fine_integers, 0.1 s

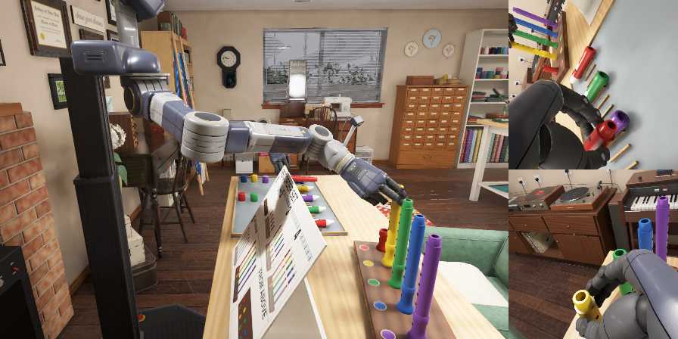R 649 -552 218, 77 -10 -63, -13 -99 0, 17, tips 16 29 124, 23 60 125, 6 61 125, -10 43 56, -22 42 51. L 578 13 99, 40 -16 -90, 25 97 -6, 18, tips 15 -30 124, 24 -62 126, 7 -63 125, -10 -42 56, -22 -42 51. Base. Camera 128 -1125 496, 26 92 -29, 96 -27 -1
64853,-55169,21758,27815,-1788,13281,1669,1592,2899,12410,2289,6029,12522,642,6108,12504,-1000,4296,5579,-2189,4167,5075,57799,1337,9947,3291,26891,-1607,1754,1518,-3032,12449,2431,-6245,12598,685,-6328,12498,-1026,-4229,5592,-2197,-4176,5081,0,0,0

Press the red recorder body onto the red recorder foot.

64786,-55142,21339,27815,-1786,13284,342,1592,3099,12410,2289,5929,12522,642,6008,12504,-1012,4321,5567,-2133,4124,5106,57797,131,10788,3568,26678,-1427,267,1845,-5337,11644,2190,-4916,12170,611,-5311,12074,-1062,-4261,5564,-2140,-4184,5134,-1,2,-4
